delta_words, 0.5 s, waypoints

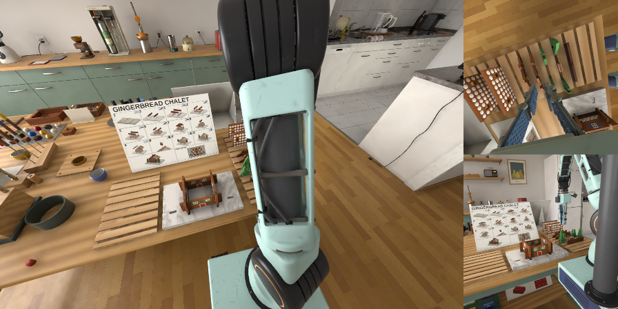R 94 452 513, 0 100 0, 23 0 -97, 20. Base. Camera 1387, 0 72 70, 100 0 0

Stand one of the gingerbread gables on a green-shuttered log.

R right 14 down 16 away 10 ccw 4 B499501500
